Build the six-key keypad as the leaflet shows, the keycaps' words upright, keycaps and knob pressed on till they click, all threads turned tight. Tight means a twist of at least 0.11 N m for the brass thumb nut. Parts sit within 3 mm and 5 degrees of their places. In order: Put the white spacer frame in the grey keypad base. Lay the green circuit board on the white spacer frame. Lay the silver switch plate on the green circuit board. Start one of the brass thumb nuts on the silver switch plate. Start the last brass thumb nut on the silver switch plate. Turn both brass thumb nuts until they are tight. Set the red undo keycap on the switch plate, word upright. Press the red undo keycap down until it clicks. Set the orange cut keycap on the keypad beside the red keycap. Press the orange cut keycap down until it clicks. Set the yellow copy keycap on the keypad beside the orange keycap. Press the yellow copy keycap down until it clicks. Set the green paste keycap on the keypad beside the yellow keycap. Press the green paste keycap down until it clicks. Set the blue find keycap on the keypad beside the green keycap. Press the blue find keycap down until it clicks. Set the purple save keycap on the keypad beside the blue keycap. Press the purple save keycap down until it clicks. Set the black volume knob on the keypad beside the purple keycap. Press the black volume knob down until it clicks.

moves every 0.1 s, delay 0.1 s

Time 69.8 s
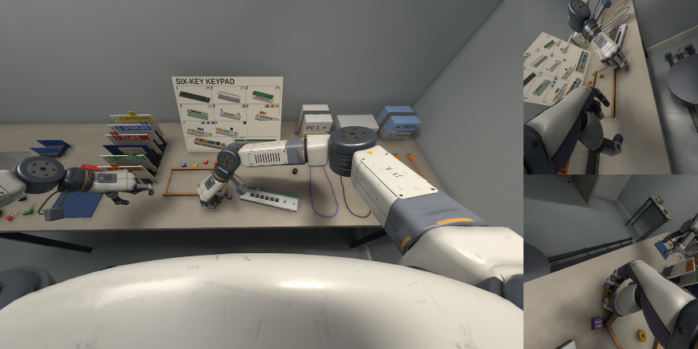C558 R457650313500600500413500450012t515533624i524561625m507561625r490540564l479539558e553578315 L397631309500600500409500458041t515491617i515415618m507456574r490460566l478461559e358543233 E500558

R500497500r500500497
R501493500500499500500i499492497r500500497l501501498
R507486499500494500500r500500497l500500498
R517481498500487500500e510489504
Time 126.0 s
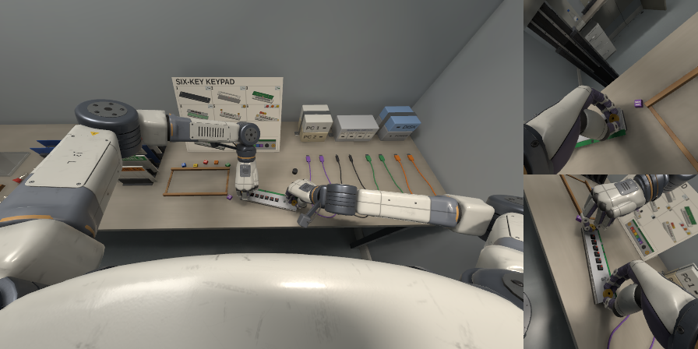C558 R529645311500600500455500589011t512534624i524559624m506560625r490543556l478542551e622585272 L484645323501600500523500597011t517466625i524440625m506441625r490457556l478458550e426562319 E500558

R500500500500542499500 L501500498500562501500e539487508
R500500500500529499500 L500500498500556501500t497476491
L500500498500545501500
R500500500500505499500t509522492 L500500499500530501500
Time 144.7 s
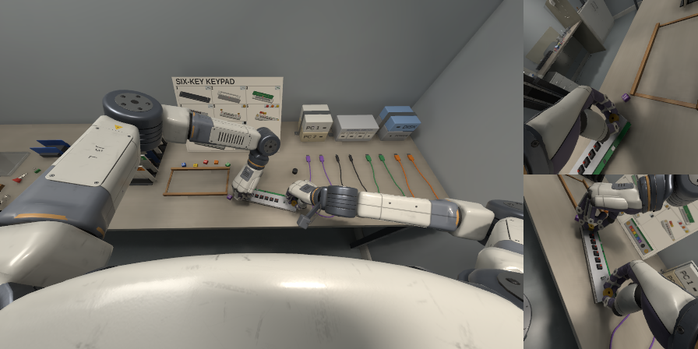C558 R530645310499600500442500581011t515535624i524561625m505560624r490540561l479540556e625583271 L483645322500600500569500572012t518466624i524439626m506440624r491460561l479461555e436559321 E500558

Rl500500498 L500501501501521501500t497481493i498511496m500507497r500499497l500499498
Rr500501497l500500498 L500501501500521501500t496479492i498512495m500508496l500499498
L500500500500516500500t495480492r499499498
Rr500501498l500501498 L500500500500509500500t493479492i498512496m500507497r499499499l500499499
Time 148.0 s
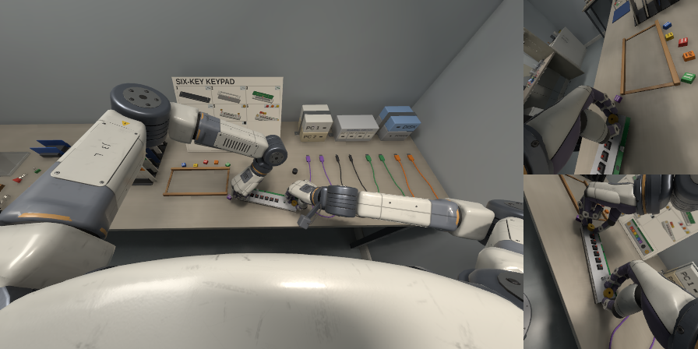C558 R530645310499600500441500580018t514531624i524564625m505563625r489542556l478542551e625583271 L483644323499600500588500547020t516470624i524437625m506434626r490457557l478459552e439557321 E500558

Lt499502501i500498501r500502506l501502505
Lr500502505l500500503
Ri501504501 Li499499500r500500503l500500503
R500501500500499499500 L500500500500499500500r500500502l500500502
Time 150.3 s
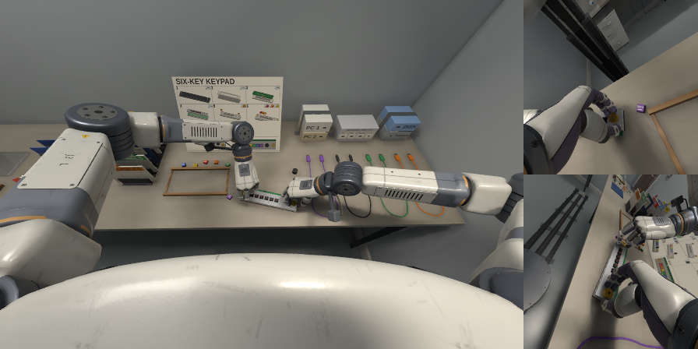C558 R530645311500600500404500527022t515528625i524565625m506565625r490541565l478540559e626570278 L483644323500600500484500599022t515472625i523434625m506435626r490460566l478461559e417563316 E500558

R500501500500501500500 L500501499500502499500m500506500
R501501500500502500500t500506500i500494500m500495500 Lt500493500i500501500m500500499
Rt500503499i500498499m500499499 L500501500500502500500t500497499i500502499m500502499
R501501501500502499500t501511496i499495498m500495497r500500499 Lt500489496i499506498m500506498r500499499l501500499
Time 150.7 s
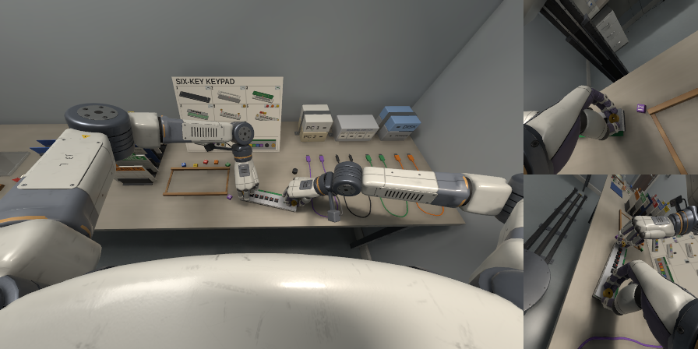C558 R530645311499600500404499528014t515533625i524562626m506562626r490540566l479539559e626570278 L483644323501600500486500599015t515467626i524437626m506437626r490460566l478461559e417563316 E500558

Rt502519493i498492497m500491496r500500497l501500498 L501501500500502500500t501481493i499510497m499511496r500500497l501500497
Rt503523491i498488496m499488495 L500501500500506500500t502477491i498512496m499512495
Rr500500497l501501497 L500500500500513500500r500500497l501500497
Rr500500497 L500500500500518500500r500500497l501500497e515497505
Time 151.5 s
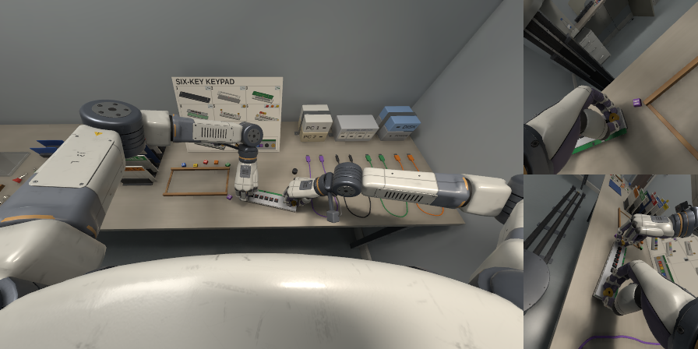C558 R530645311500600500404500529011t515535624i525560625m505561625r490540560l479540554e626571278 L483645322501600500519500598011t519465624i523438625m505440625r491460560l479461554e426563319 E500558

L499500500500522500500
Rr500501498l500501498 L499500500500517500500
L500500500500510500500t493478491r499499499l500499499
L500500500500505500500
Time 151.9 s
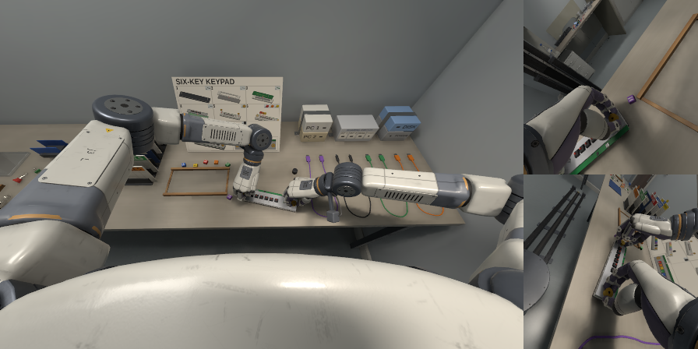C558 R530645311500600500404500529011t515535624i525560625m505561625r490541558l478540552e626571278 L483645322500600500543500590011t520465624i523438625m505440625r491459557l479460552e430561320 E500558

Rr500501499l500501499 L500500500500503500500
L500500500500503500500t492479491r500499499l500499499
hold
L500500500500502500500
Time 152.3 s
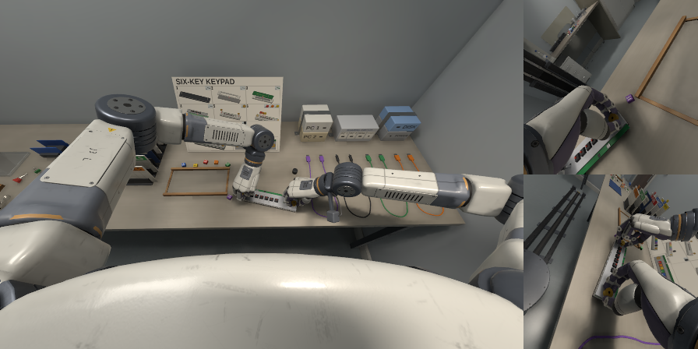C558 R530645311500600500404500529011t515535624i525560625m505561625r490542557l478541551e626571278 L483645323500600500547500588011t519465624i524438625m505440625r490458557l478459551e431561320 E500558

hold
hold
Rt502515495i498492498m500492497r500501499 L499500500500499500500t498485495i499508498m500506498r500499500
R500500500500499500500t501504499i499498499m500498499r500500499 Lt500496499i500502500m500502500
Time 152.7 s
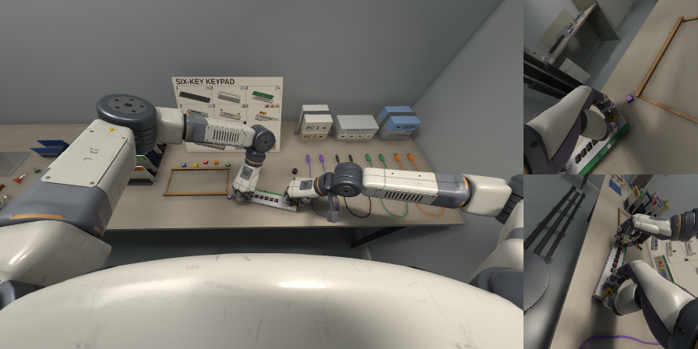C558 R530645311500600500404500529011t515535624i525560625m505561625r490542556l478541551e626571278 L483645322500600500548500588011t514465624i524438625m505440625r490458556l478458551e431561320 E500558

Rt500499500i500501500m500501500r500499500 L499500500500499500500t500501500i500499500m500499500r500501500
Rt500497500i500503500m500503500r500500501 Lt500503500i500497500m500497500r500501500
R500501500t500496500i500504500m500504500 Lt500503500i500496500m500496500
L500500500
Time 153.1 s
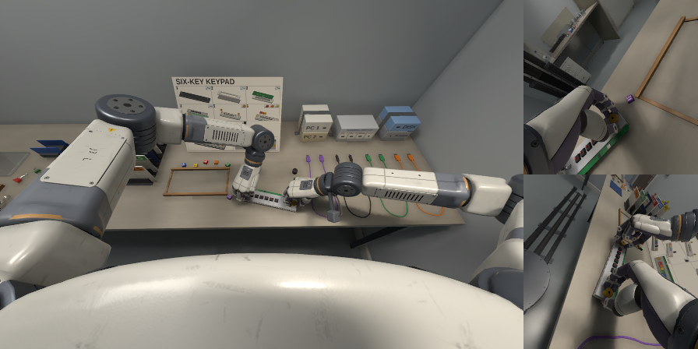C558 R530645311500600500404500528017t515531624i525563625m506564625r490542557l478541551e626570278 L483645322500600500547500588017t514468624i524435626m505437625r490459556l478458551e430561320 E500558

Rm500501500 Li499500500
Lt501502500m501499500r500501502l500500503
Lt501502500r500501506l500501503
Ri501502500 Lt501502500m501499500r500501505l501502506
Ll500501504
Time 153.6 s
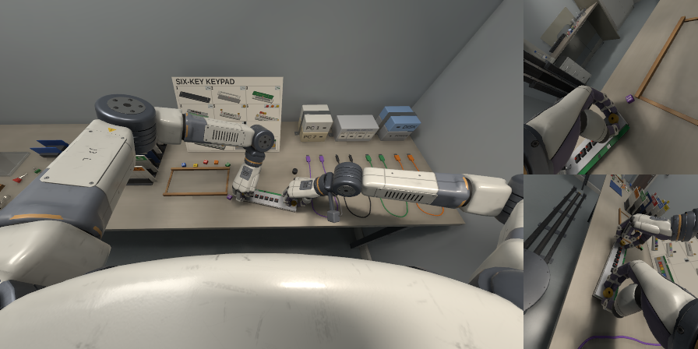C558 R530645311500600500404500529020t515530624i525565625m506565625r490542557l478541551e626570278 L483645322500600500547500588021t515471624i523435626m506435625r490460560l478459553e430561320 E500558

R500501500 Lt500501500r500500502l500500503
Lr500500502l500500502
Lr500500502
Lr500500502
Rt500505500i498497501m501495500r500498509l501498509 Lt500495500i500506500m500505500r500500503l501501502
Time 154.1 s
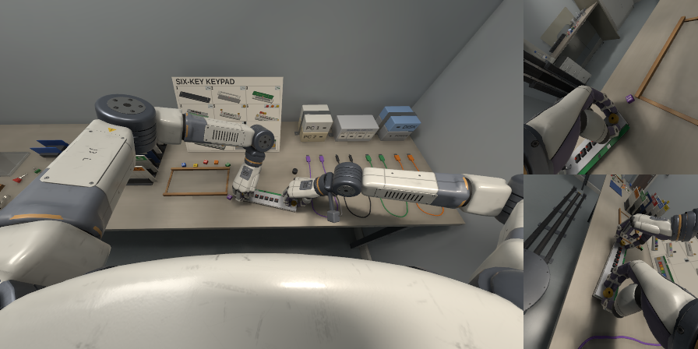C558 R530645311500600500404500529021t515530624i526566625m506565625r490542557l478541551e626570278 L483645322500600500547500588022t515472624i523435626m506435625r490460564l478460558e430561320 E500558

R500501500500501500500i498496501 L500500500500501500500
R500501501500502500500t500505500i498495500m500495500 L500501500500502500500t500495500i500506500m500505500
Rt501500500i499493500m500501500 Li500500499m500500499
Ri500494500 L500501501500502500500t501491497i499506498m500505498r500500499l500500499
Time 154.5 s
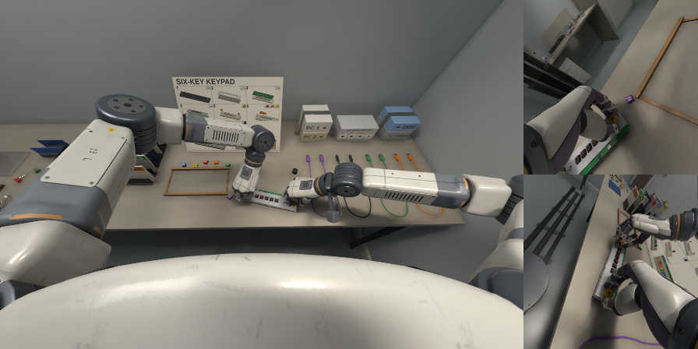C558 R530645311499600500405499530015t515532625i524562626m506562626r490540566l479539560e626571278 L483645322500600500549500587015t515468625i524438626m506438626r490460566l479461560e431561320 E500558

R501501500499502499500t501511497i499495498m500495498r500500499l500500499 Lt502482493i498511496m500509496r500500497l500500497
Rt502521493i498492496m500490496r500500497l500500497 L500500501500504500500t503476490i498515495m499513494
R501502500t503527489i498488495m499487495 L500500501500509500500t502484495i499510497m499509497r500500497l501500497
Rt503525490i498487495r500500497l501500497 L500500500500514501500m500508497r500500497l501499497
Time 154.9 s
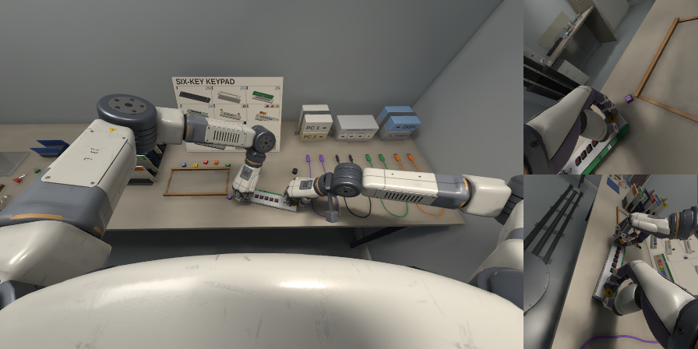C558 R530645311500600500405500532012t514534624i524561625m506561625r490540563l479539558e626571278 L483645322500600500554500584011t515466624i524440625m505440625r491460563l479461557e432561320 E500558

Rr500500497 L500500500500515501500t501484494
Rl501501498 L500500501500515500500t500484494r500500497l500500498e509494502
Rr500500497l500500498 L500500501500515500500t499483494l500500498
L500500501500516500500t499481493i498511496m500509496r499500497l500500498
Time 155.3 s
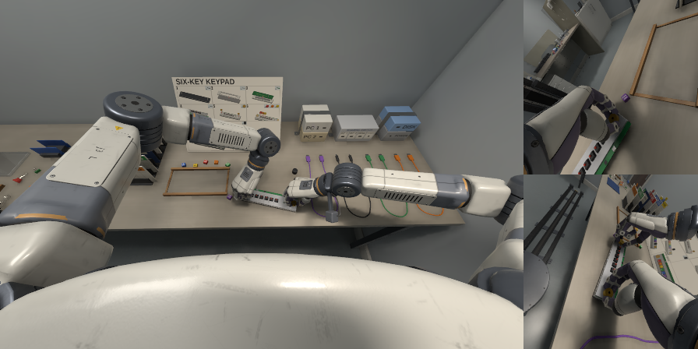C558 R530645311500600500405500532011t514535624i525560625m506561625r490540560l479540555e626571278 L483645322500600500570500571011t518466624i524440626m506440625r491460560l479460554e435560321 E500558

Rr500501497l500500498 L500500501500516500500t499478491i497512495m500510495l500499498
R500501501500500500500 L499500501500513500500t498477491i497513495r500499498
L499500501500509500500t496477491m500508496l500499499
Rr499501498l500501498 L499500500500506500500r500499499l500499499
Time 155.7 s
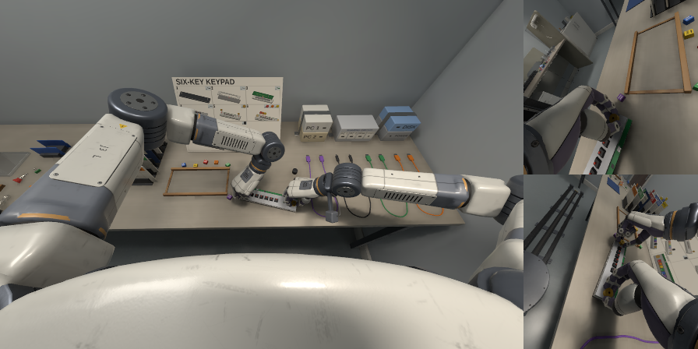C558 R530645311500600500405500531011t514535624i525560625m506561625r491541558l479540553e626571278 L483645322500600500581500558011t520466624i524440625m506442624r490459557l479459552e437559321 E500558

L500500500500505500500
L500500500500505500500
L500500500500505500500t494477491r500498499
L500500500500504500500
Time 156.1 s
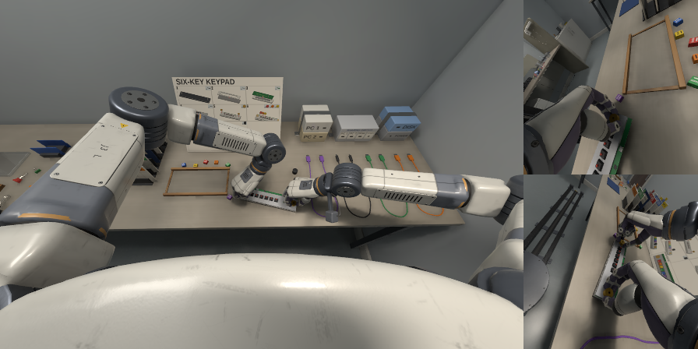C558 R530645311500600500405500531011t514535624i525560625m506561625r490542556l478541551e626571278 L483645322500600500585500553011t520466624i524440625m506442624r490459557l478459551e438558321 E500558

hold
R500500500 L500500500500499500500t492477491m500507497
L500500500500499500500
hold
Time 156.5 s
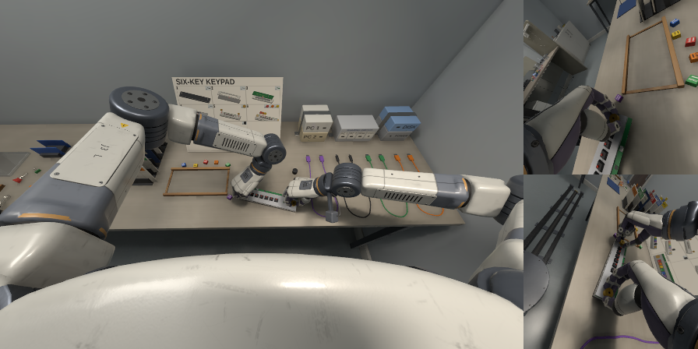C558 R530645311500600500405500531011t514535624i525560625m505561625r490542556l478541551e626571278 L483645322500600500585500553011t520466624i524440625m506442625r490457556l478459551e438558321 E500558

Lt491477490r499499500
hold
Rt503517494i498492497m500491496r500501500l500501500 Lt494484494i499509497m500505498
R500500500500499500500t501505499i499498499m500497499l500501500 L500500500500500500500t498495498i500503499m500502499r501500500
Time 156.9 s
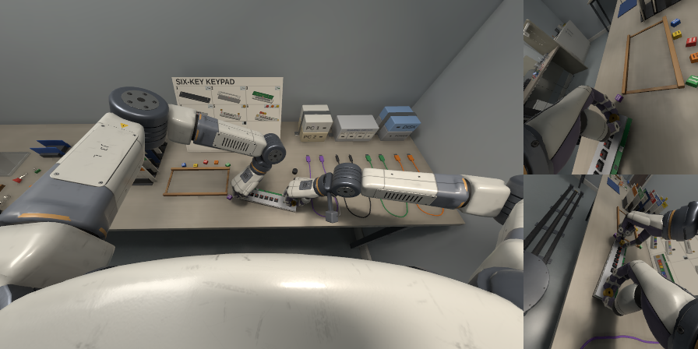C558 R530645311500600500405500531011t514535624i525560625m506561625r490542556l478541551e626571278 L483645323500600500585500553011t519466624i524440625m506441625r490457556l478459551e438558321 E500558

R500500500500498500500t500499500i500501500m500501500r500499500l500499500 L500500500500499500500t500501500i500499500m500499500r501501500
Rt500497500i500503500m500503500r500499500l500499500 Lt500503500i499497500m500496500
Rt500496500i500503500m500504500 Lt499504500i499496500m500495500
Li500497500m500497500
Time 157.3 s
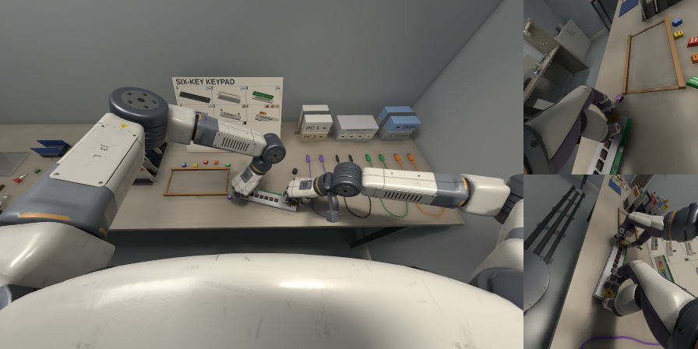C558 R530645311500600500405500530017t514531624i525564625m506564625r490541556l478541551e626571278 L483645322500600500584500554018t520470624i523437625m506438625r491458556l478459551e438559321 E500558

Ri500502500 Lm500498500r500500501l500501501
Lt497501500r499500503l501502503
Lm500498500r499501503l500502505
Ri500499500 Lt497500501r500502507
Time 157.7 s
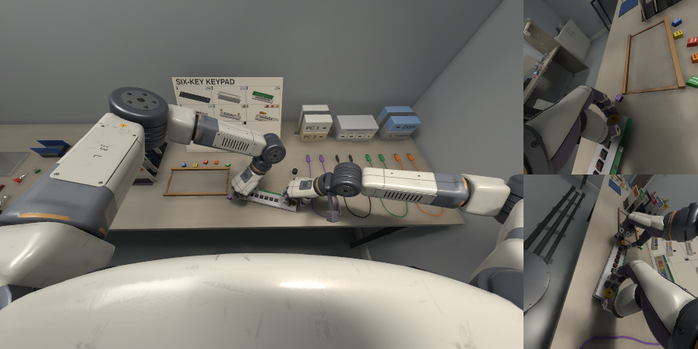C558 R530645311500600500405500530021t514530624i525565625m506566625r490541556l478541551e626571278 L483645323500600500584500554022t517472624i524435626m506436625r490458559l479461554e438559321 E500558

Ri500499500
Lt498500500r500501505l501500502
hold
Ll500500502
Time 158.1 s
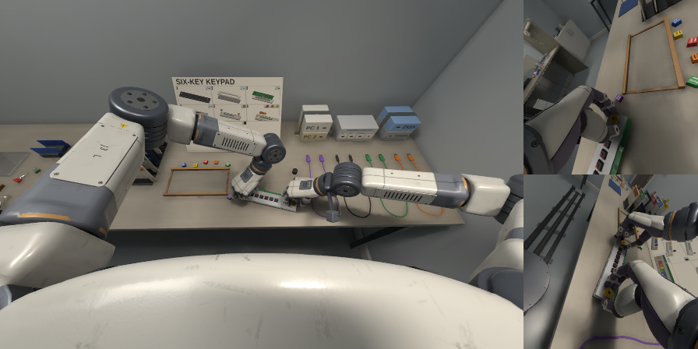C558 R530645311500600500405500530020t514530624i525564625m506566625r490541556l478541551e626571278 L483645323500600500584500554022t515472624i524435626m506435625r490460565l479461557e438559321 E500558

Ll500500502
hold
R500500501
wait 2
Rt500499500
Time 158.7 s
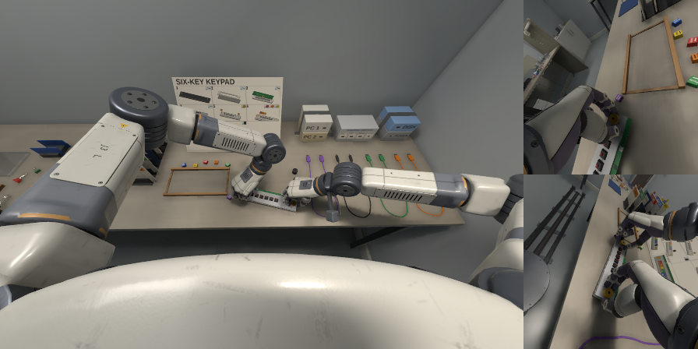C558 R530645311500600500405500530021t514529624i525564625m506566625r490541556l478541551e626571278 L483645323500600500584500554022t515472624i524435626m506435625r490460566l479461559e438559321 E500558

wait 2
Rm500499500r500500502l501500502 L500496500
L500491500
L500486500
Rr500500501 L500484500
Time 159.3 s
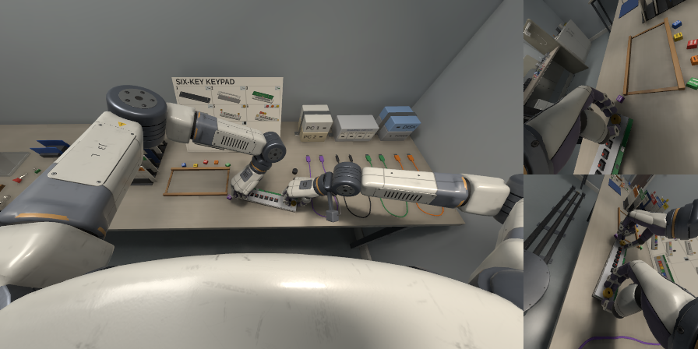C558 R530645311500600500405500530021t514529624i525564625m506565625r490541558l478541553e626571278 L483642322500600500584500554022t515472624i524435626m506435625r490460566l479461559e437557321 E500558

Rr500500502l500500501 L500487500
Rl500499502
Rt501500500i499501500r500498503l501499504
Rm501501500r500498503l501499504
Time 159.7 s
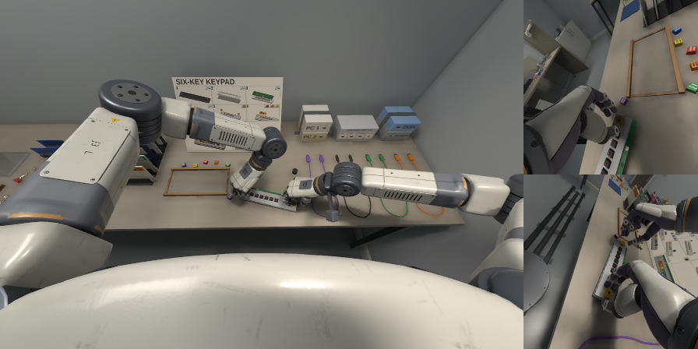C558 R530645311500600500405500530021t514529624i524565625m506565625r490541561l478540555e626571278 L483639322500600500584500554022t515472624i524435626m506435625r490460566l479461559e436555321 E500558

Rr500499503
hold
Rr500501501 Le498508499
Rr500501501 Le492516497
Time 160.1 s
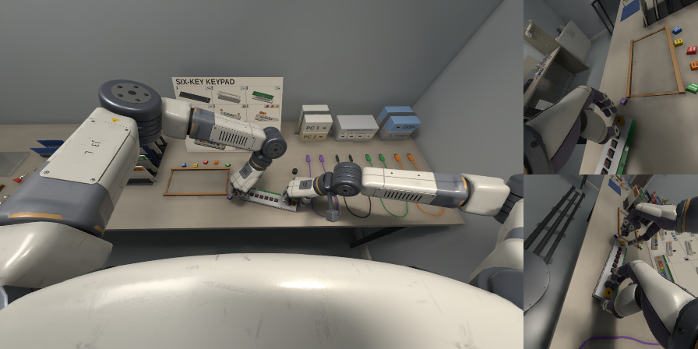C558 R530645311500600500405500530022t515529624i524565625m506566625r490540563l479539558e626571278 L483639322500600500584500554022t515472624i524435626m506435625r490460566l479461559e436556321 E500558

Rr500500502l500500501 Le491519496
hold
Rr500500501
hold
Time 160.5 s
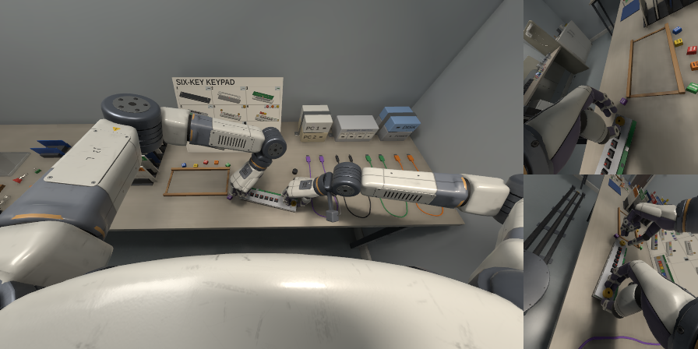C558 R530645311500600500405500530022t515529624i524565625m506566625r490540565l479539559e626571278 L483639322500600500584500554022t515472624i524435626m506435625r490460566l479461559e434561320 E500558

Rr500500501
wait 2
Lt500501500i500498500
Lt500508502i499489502m500508495
Lt500522502i497475502m499520479
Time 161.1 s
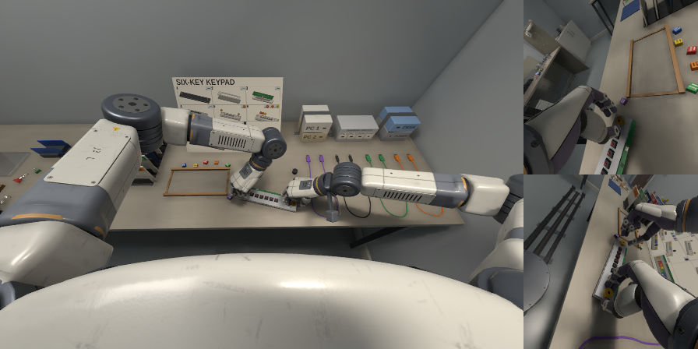C558 R530645311500600500405500530022t515529624i524565625m506566625r490540566l479539559e626571278 L483639322500600500584500554023t515472624i524433626m506435625r490460566l479461559e434561320 E500558

Lt500533500i496467499m500522461
Lt500531497i493472496m500511460
Li494485496m501503476
Lm501500491
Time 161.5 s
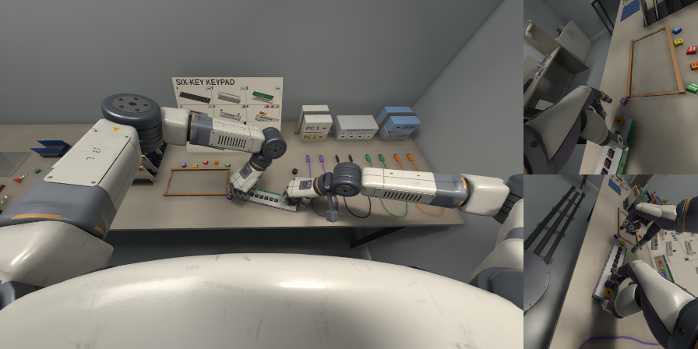C558 R530645311500600500405500530022t515529624i524565625m506566625r490540566l479539559e626571278 L483639322500600500584500554065t515507625i518397625m506457581r490460566l479461559e434561320 E500558

Lt500503499m500500495
hold
Li500499500m500499498
hold
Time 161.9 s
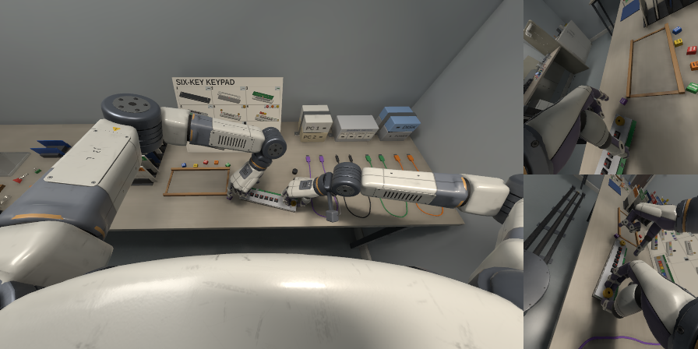C558 R530645311500600500405500530022t515529624i524565625m506566625r490540566l479539559e626571278 L483639322500600500584500554072t515512623i515394624m506457574r490460566l479461559e434561320 E500558

hold
hold
R500496500 L498500502500494500500t500485502i499511502
R501492500 L495500505500487500500t500484502i499512502
R505484500 L489500510500475500500t500486501i500513501
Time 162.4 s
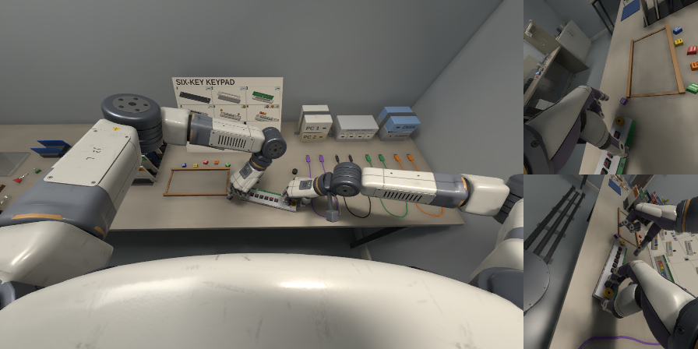C558 R530644311500600500405500530022t515529624i524565625m506566625r490540566l479539559e626570278 L483639323500600500582500558060t515504625i515401625m506457574r490460566l479461559e432562320 E500558

R512478499 L484500514500464500500t500491500i500511500
R523474498 L479500517500454500500t500491499i500510499e467506492
R532475497 L476500519500448500500t500490500i500511500e462503490
R537481496 L475500521500445500500t500490500i500512500e459503487
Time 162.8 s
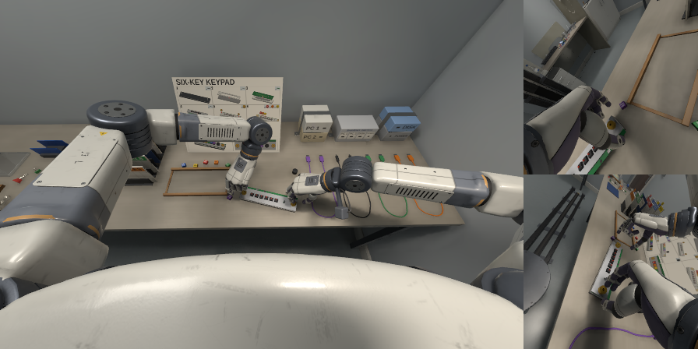C558 R536636310500600500405500530022t515529624i524565625m506566625r490540566l479539559e632563271 L476639328500600500543500590039t515490625i515416625m506457574r490460566l479461559e421564317 E500558

R536488496 L475500521500444500500t500490500i500512500e458505484
R528494498500500500500 L475500521500444500500t500492500i500512500e456505480
R518498499 L475500521500444499500t500491500i500505500e455503477
R508500500 L475500521500445499500t500497500i500505500e456500475
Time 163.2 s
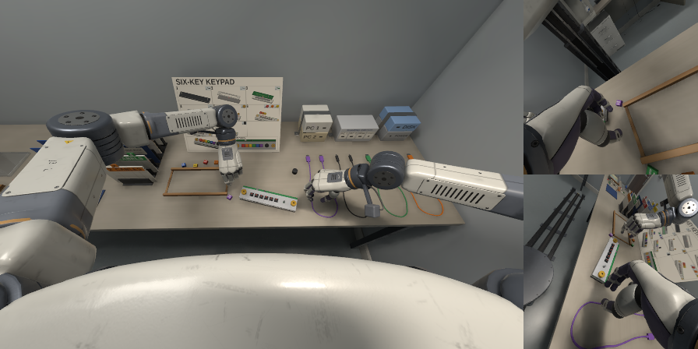C558 R548631309500600500405500530022t515529624i524565625m506566625r490540566l479539559e637557261 L466639337499600500468500595020t515479625i515430626m506457574r490460566l479461559e404565310 E500558

L475500521500444500500t500495500i500503500e456498472
L475500520500444500500t500497499i500505499e458498470
L475500520500444500500t501488497i501512497m500500498r500500498l500500499e460496468
L475500520501444500500t500499500i500501500m500499500r500500501l500500501e464492469
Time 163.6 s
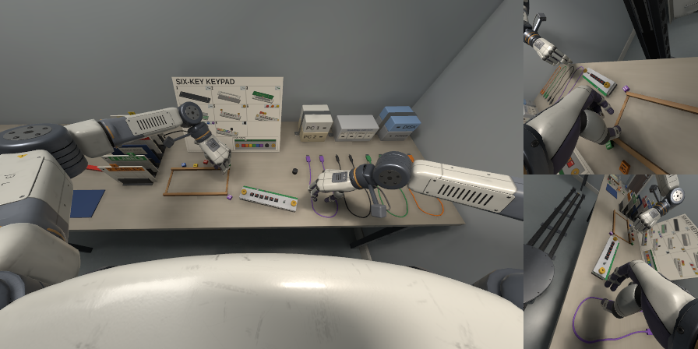C558 R550631309500600500405500530022t515529624i524565625m506566625r490540566l479539559e637557260 L457639345500600499411500546012t515473624i515435625m506457574r490460566l479461559e388564299 E500558

L475500521501444500500m500500501r500500501
L476500521501445500500m500500501
L477500520500446500500e481481482
L481500517500454500500e488477490
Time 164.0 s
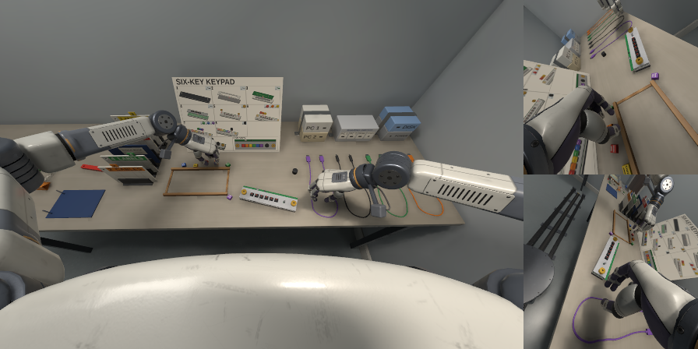C558 R550631309500600500405500530022t515529624i524565625m506566625r490540566l479539559e637557260 L447639354500600499404500472012t515472625i515435625m506456574r490460566l478461560e377559289 E500558

L484500514501461500500
L486501512501466500500e495491495
L486503512500466500500e495510491
L485507513500463500500e496523489
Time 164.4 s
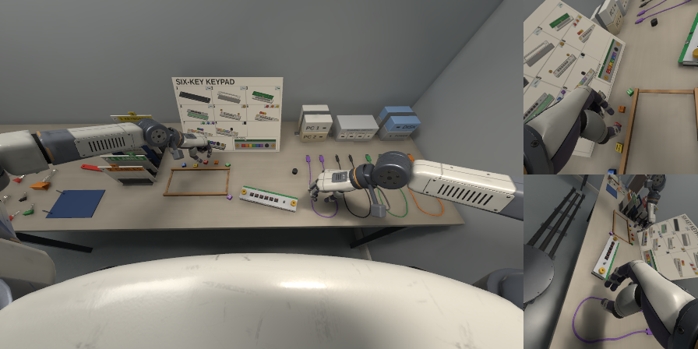C558 R550631309500600500405500530022t515529624i524565625m506566625r490540566l479539559e637557260 L440639359500600500432500427012t515472625i515435625m506456574r490460566l478461560e374555286 E500558

L484509513500465500500
L488507510501474500500
L493505507501484500500
hold
